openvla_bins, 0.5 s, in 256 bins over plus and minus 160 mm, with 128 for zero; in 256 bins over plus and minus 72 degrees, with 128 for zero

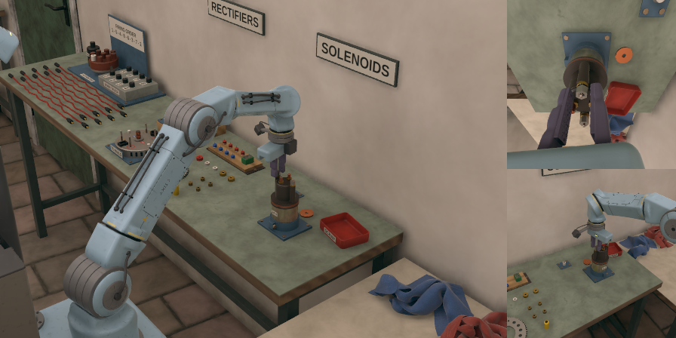R 73 -2 1903, 1 88 48, 64 -37 67, 22. Camera 1080, -1 -88 -48

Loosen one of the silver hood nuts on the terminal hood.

131 132 121 129 219 178 79
